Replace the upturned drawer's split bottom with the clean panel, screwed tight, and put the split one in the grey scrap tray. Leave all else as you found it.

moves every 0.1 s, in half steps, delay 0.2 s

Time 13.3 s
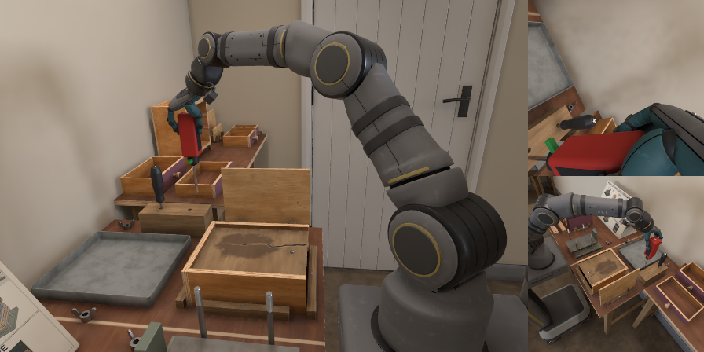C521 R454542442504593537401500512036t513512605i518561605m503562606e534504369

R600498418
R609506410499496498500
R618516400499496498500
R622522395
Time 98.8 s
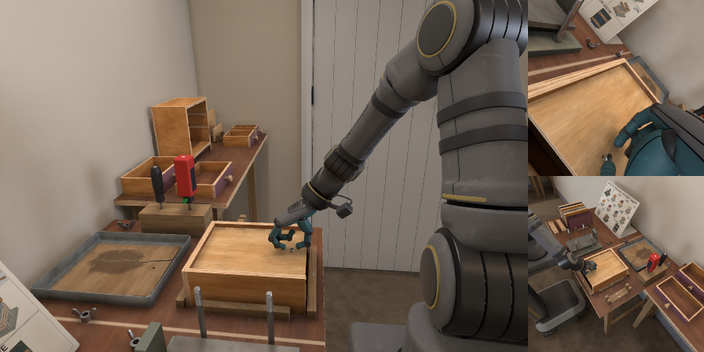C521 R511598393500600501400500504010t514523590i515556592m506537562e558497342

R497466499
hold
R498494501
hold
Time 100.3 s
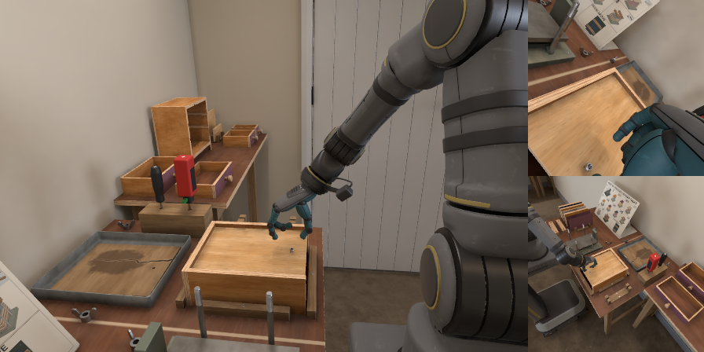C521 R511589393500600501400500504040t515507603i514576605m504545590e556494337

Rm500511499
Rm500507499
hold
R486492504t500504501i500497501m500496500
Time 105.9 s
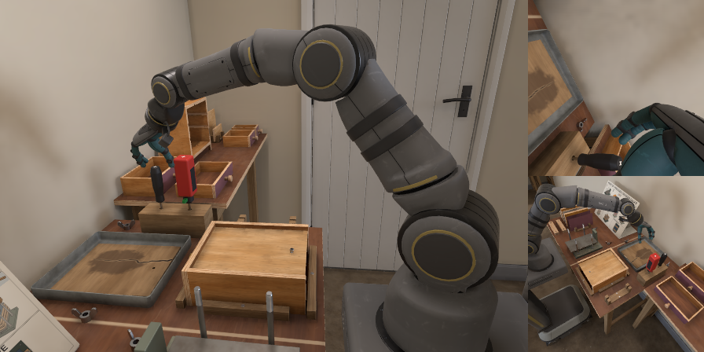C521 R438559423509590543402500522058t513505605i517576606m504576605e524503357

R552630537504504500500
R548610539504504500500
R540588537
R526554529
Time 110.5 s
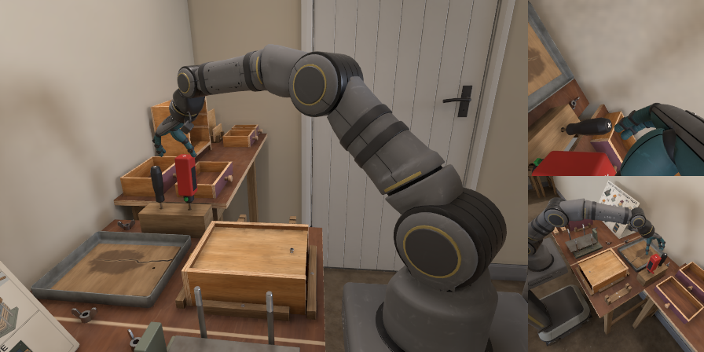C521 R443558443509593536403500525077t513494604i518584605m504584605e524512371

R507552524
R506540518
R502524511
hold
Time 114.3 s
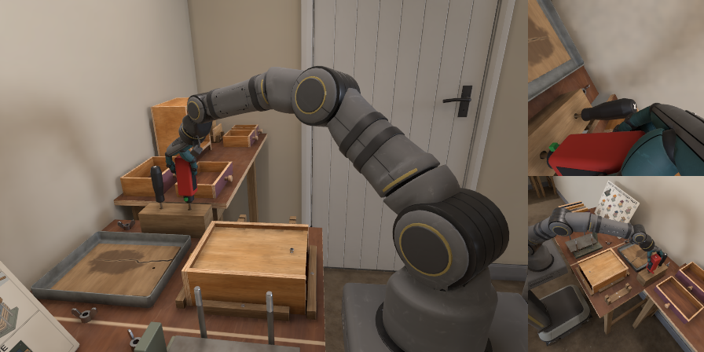C521 R445571450509593536403500525037t513513604i518562605m504563605e525517378

R501404497
R503404494
R517410485500498500500
R533418473502494499500
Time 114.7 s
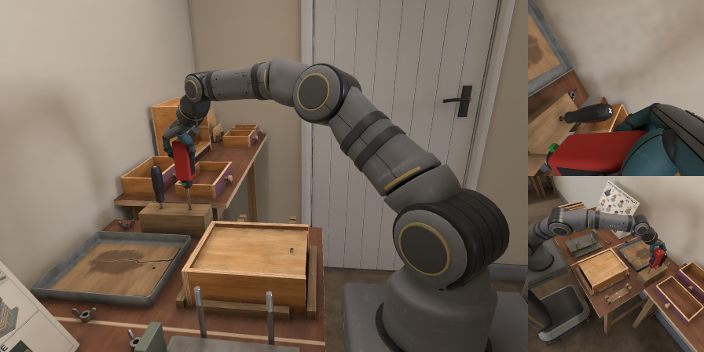C521 R445559450509593536403500525037t513513604i518562605m504563605e526517378

R555430456502490499500
R570446442502490499500
R576460436502490499500t502522495i499486496m500492498
R577474434499490498500
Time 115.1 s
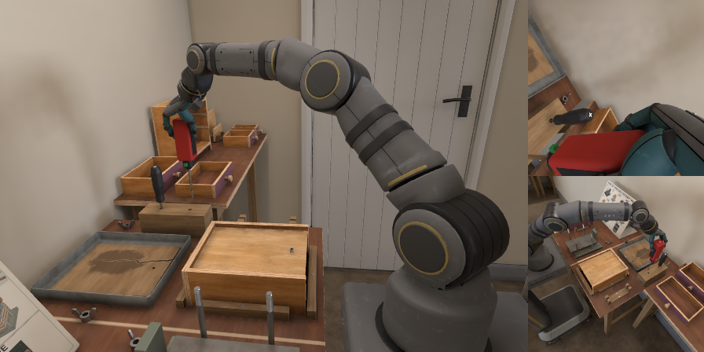C521 R449545446508592537403500522037t513513604i518562605m504563605e530510374

R581484429499490498500
R590494421499492498500
R603500411501492497500
R612508403501492497500
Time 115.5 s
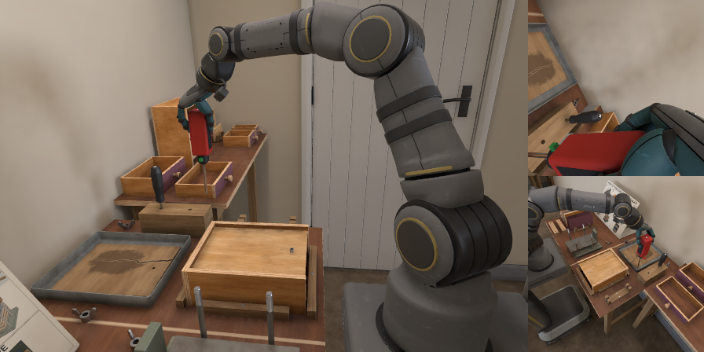C521 R462540435506592539401500516036t514513604i518562605m504563605e544497363

R620516396499492498500
R621520394499494498500
R615520399500494500500
R607518406500494500500
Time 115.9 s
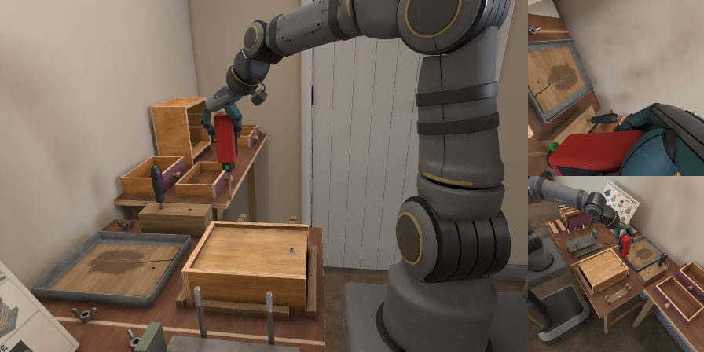C521 R480541419505592540401501511036t514513604i518562605m504563605e553490339

R602520409499494498500
R594518416497494499500
R579516430e523540410
R559510446497496499500e508536430
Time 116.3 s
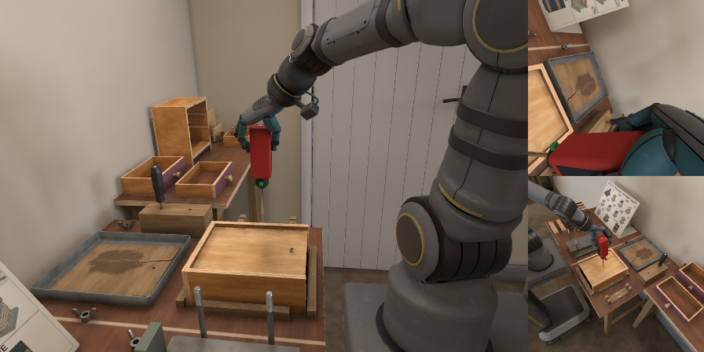C521 R499544403503591541400500508036t514513604i518562605m504563605e557493314

R534506471e496522458
hold
Rt500523495i499486497
hold
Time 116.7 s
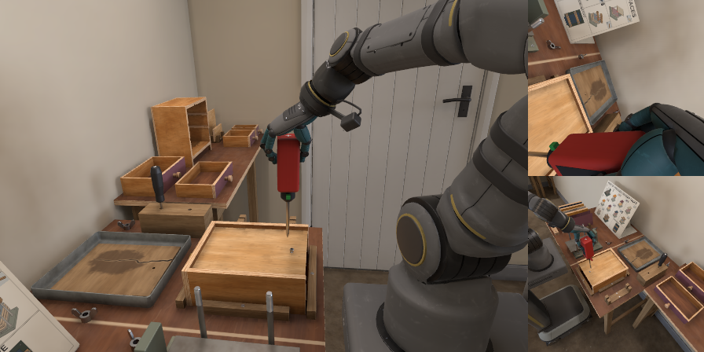C521 R511547393502591541400500506036t514513604i518562605m504563605e560499301

R498498501
hold
hold
R500506500
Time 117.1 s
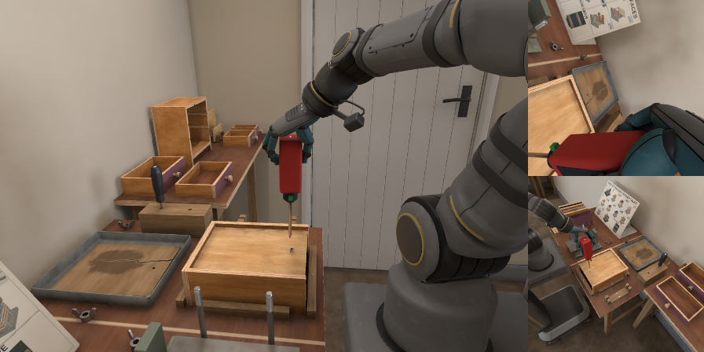C521 R511547392503592540400501505036t514513604i517562605m504563605e560499301

R503512501
R504518500
R504518500
R502518499t499522495
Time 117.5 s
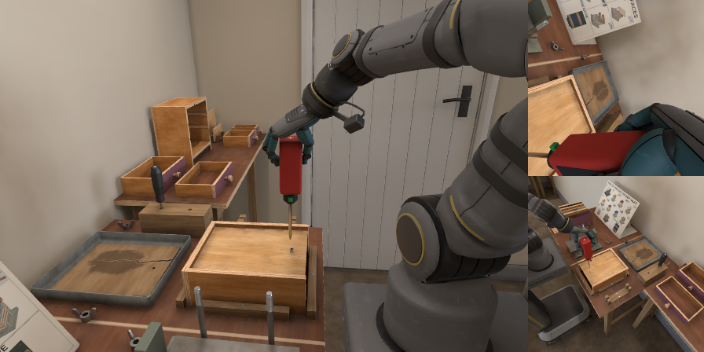C521 R511548392503592540400501505036t514513604i517562605m504563605e560499301

R502516499
R500516500
R498514501
R498510501
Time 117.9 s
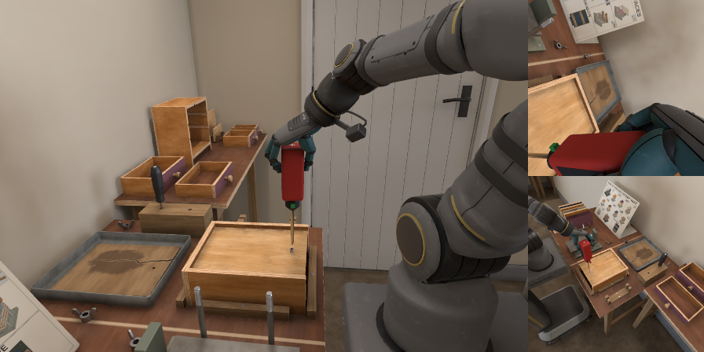C521 R512551392503592540400501506036t513513604i517562605m504563605e561499301

hold
hold
hold
hold
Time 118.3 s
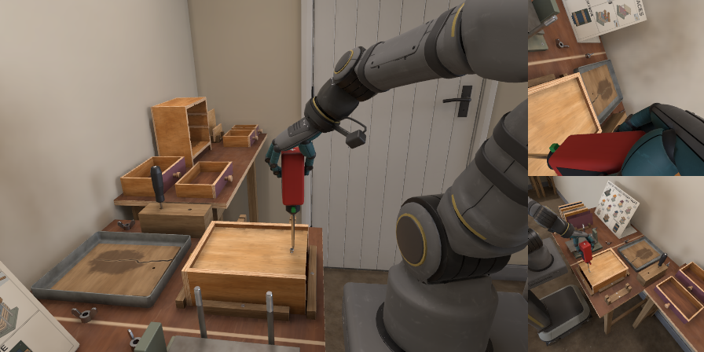C521 R512553392503592540400501505036t513513604i517562605m504563605e561499301

hold
hold
R498500501
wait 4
R498494501
R498486501e492504495
R498478501e491504493
R498474501
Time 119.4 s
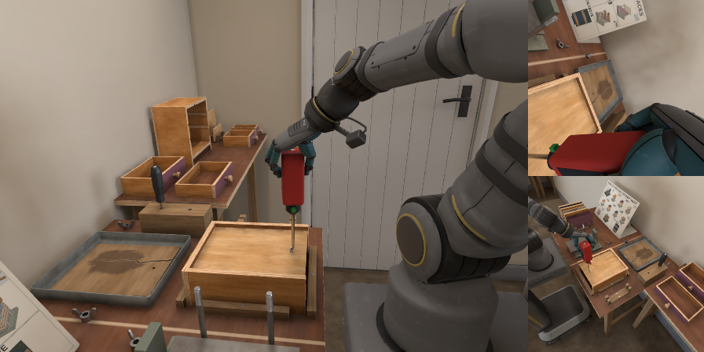C521 R512553392503592540400501505036t512513604i517562605m504563605e561499301

R498476501
R499476503
hold
hold
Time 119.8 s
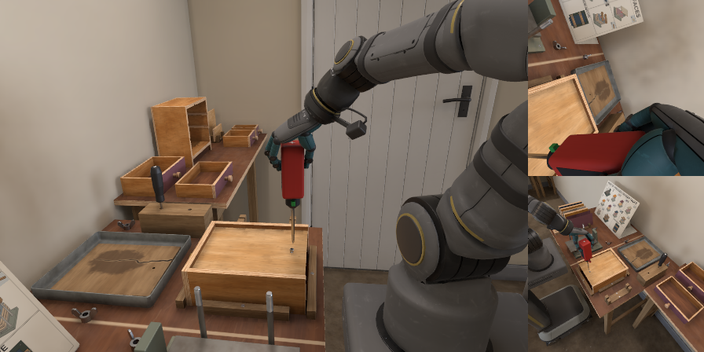C521 R512549392503592540400501505036t512513604i517562605m504563605e560500300

R498496501
hold
hold
R497506499
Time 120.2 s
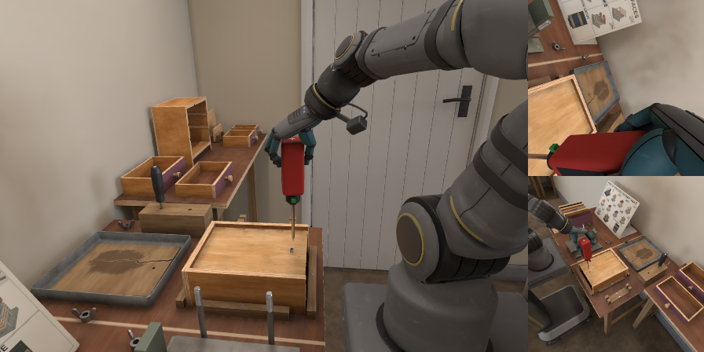C521 R512548392503592540400501505036t512513604i517562605m504563605e560500300

R496514500
R496520500
R496520500
R496518500
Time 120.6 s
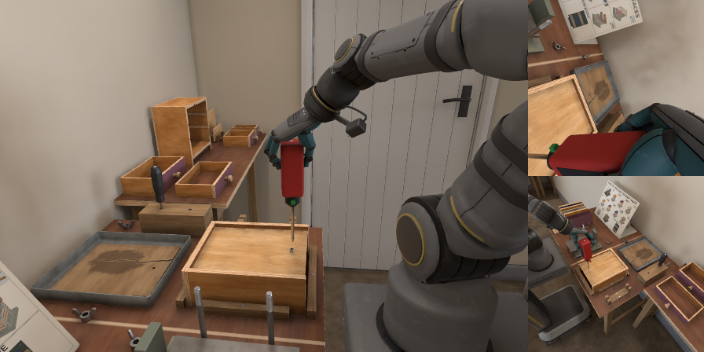C521 R512549392503592540400501505036t512513604i517562605m504563605e560500300

R496516500
R498510501
hold
hold
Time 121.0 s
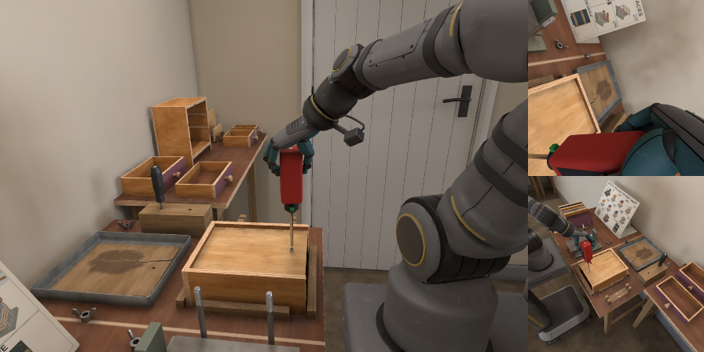C521 R511553392503592540400501505036t512513604i517562605m504563605e560499301

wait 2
R498500501
Rt502522495
R498502501
R498502501
R498502501
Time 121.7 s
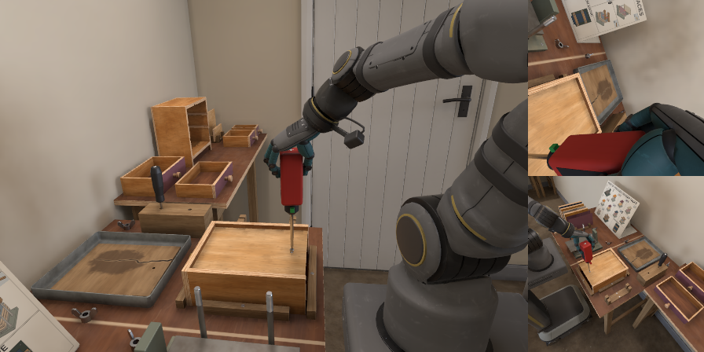C521 R512553392503592540400501505036t513513604i517562605m504563605e561499301

hold
hold
R498504501t501528493i500482495m501490497
R498506501t502530492i500481495
R498508501t502531491i499479494m500488497
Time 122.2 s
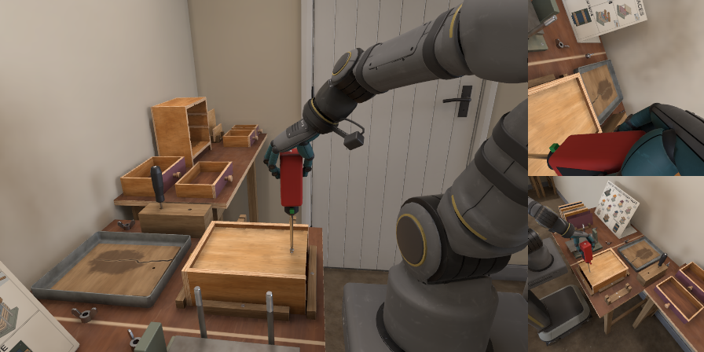C521 R512554392503592540400501505036t513513604i517562605m504563605e561499301

Ri499479494
R499508503
R499510503
hold
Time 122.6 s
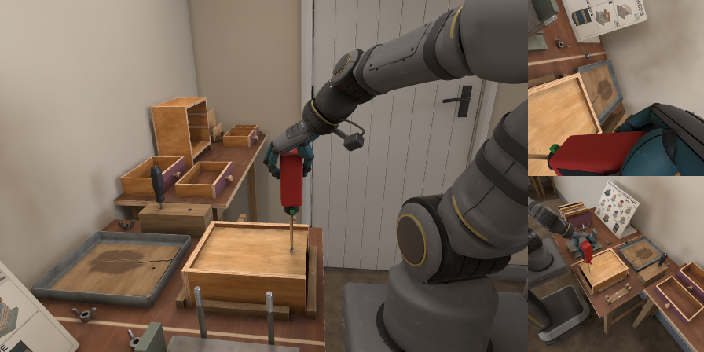C521 R511554392503591540400500505036t512513604i517561605m503562605e561499301

hold
hold
Rt505532490m501488496
R498510501
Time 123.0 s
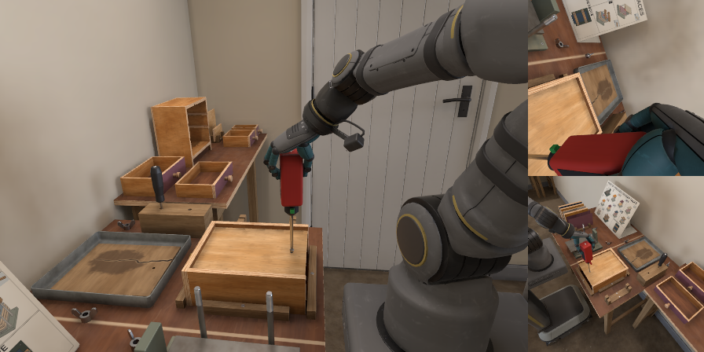C521 R511554392502591540400500505036t511513604i517561605m503562605e561499301

hold
hold
R499510503
hold
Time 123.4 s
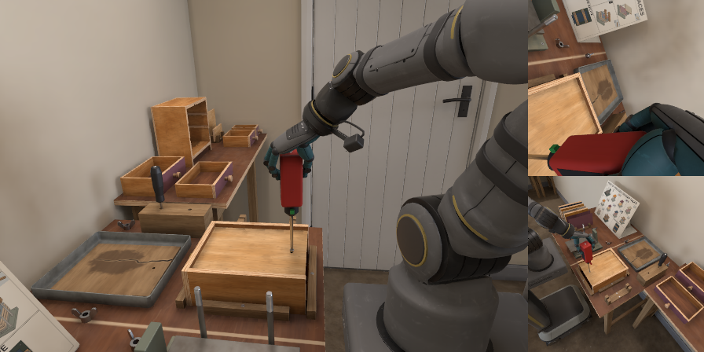C521 R511554392502591540400500505036t512513604i517561605m504562605e561499301

hold
hold
hold
R498510501
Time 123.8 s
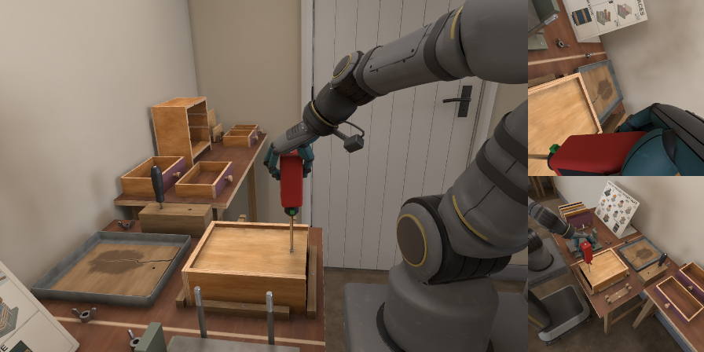C521 R511554392502591541400500505036t512513604i517561605m504562605e561499301

hold
hold
R499510503t506532491
hold
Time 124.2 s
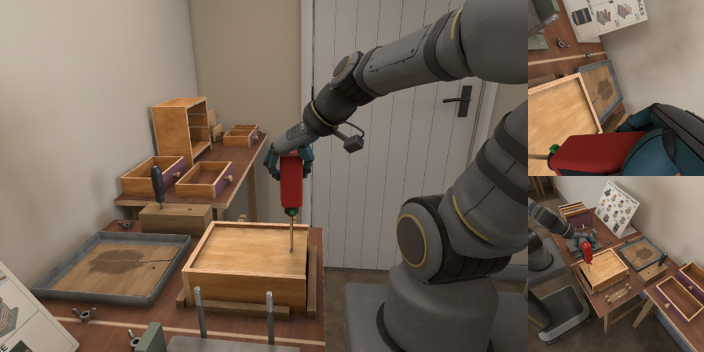C521 R511555392502591541400500505036t512513604i517561605m504562605e561499301

R499512503
hold
R498510501
hold
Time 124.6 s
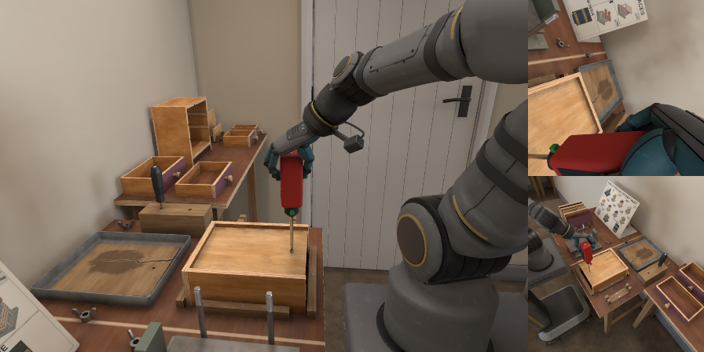C521 R511555392503591541400500506036t513513604i517561605m504562605e561499301

hold
R499510503
hold
hold
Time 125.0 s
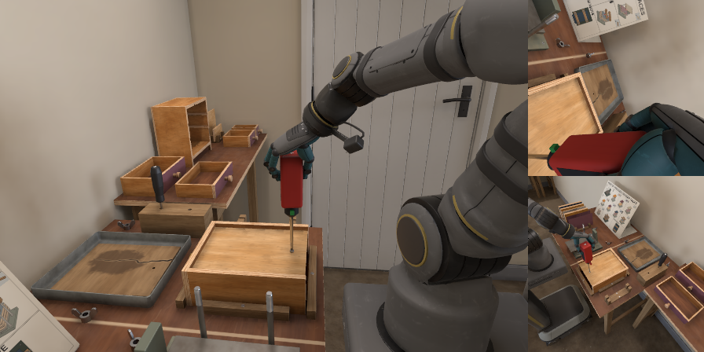C521 R511555392503591541400500506036t513513604i517561605m504562605e561499301

R498510501
hold
R498510501
hold
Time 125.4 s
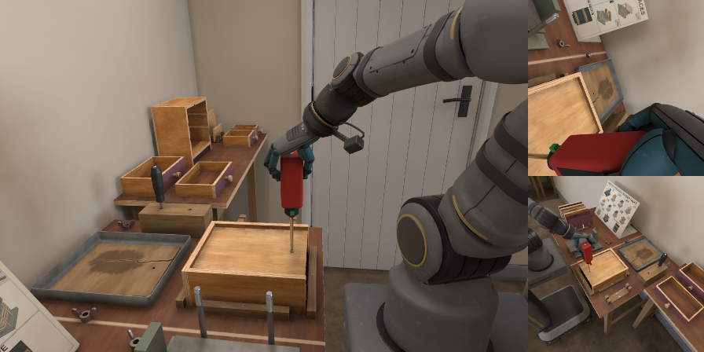C521 R512555392503591540400500506036t513513604i517561605m504562605e561499301

hold
R498510501
hold
R498510501
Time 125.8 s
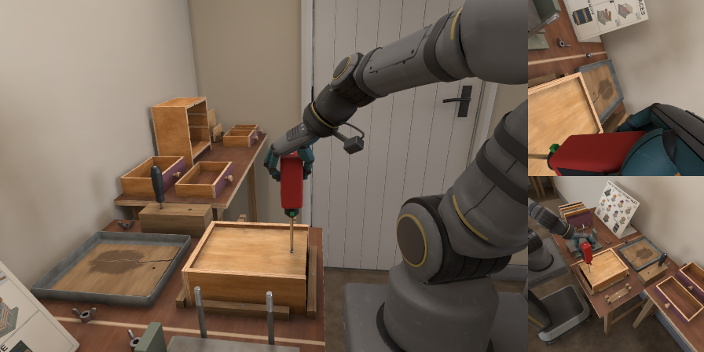C521 R512555392503591540400500506036t513513604i517561605m504562605e561499301

hold
R499510503
hold
hold
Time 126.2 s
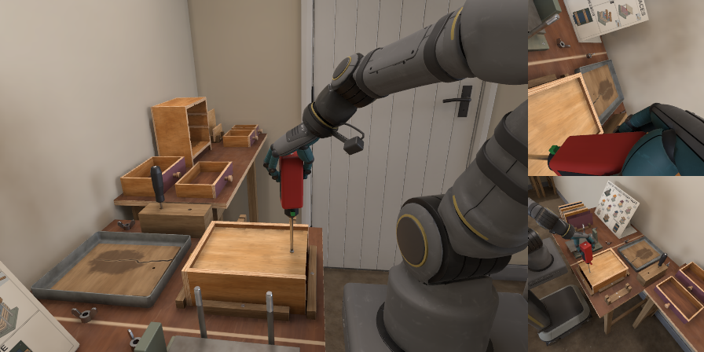C521 R511555391502591541400500505036t510513604i517561605m504563605e561499301

Rt511533490i499481494m499488497
R502510503
Rt515533490m499487497e491500496
R502510503
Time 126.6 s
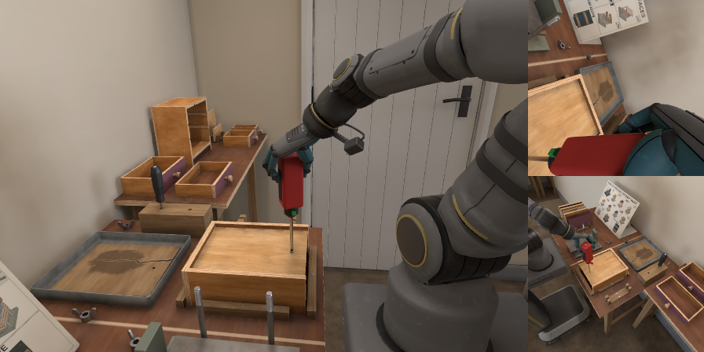C521 R511556391501592540400500504036t506513604i518560605m505564605e561499302

hold
Rt517533490
hold
Rt518534490m499487497
R502512503
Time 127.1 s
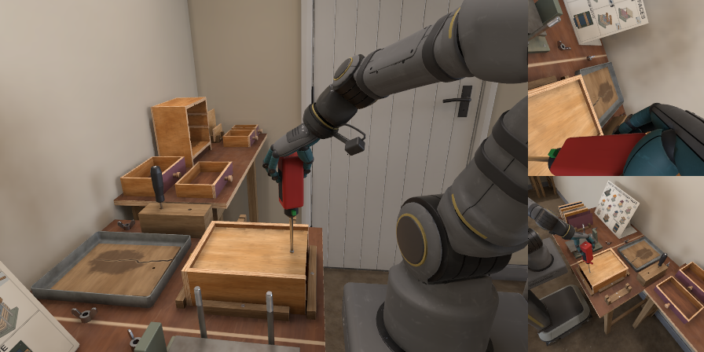C521 R511556391501592540400499503036t507513604i518560605m505564605e561499302

Rt519534489
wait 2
R502510503501496497500
R502506503501488497500
R502504503499480498500
R504504502499478498500t518534489
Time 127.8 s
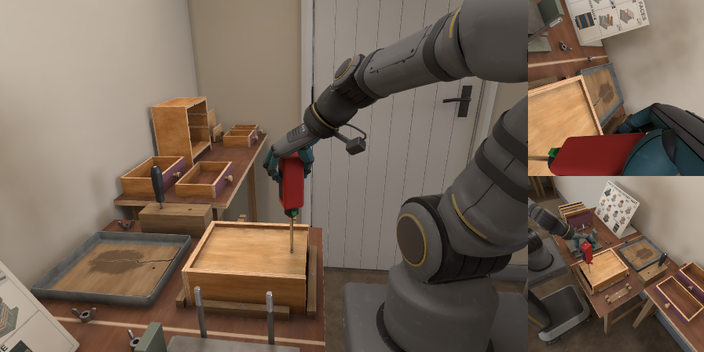C521 R511555391500591541400500501036t508512604i518560605m504563605e561499302

R504502502499476498500
R503500501499478498500
R501500502499486498500
Rm499490498
